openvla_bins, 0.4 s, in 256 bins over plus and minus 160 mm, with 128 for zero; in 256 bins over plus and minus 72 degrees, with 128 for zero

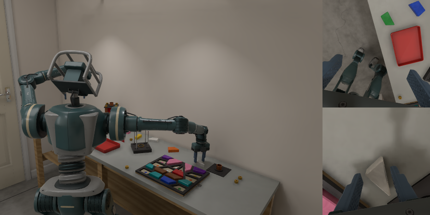R 251 347 1590, -5 97 25, 94 -4 35, 47. L -596 -71 1662, -4 97 26, 93 -7 37, 110. Base. Camera 764, 4 -96 -26

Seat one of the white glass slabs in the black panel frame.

128 132 129 128 128 128 110 128 128 128 128 128 128 255 128 128 128
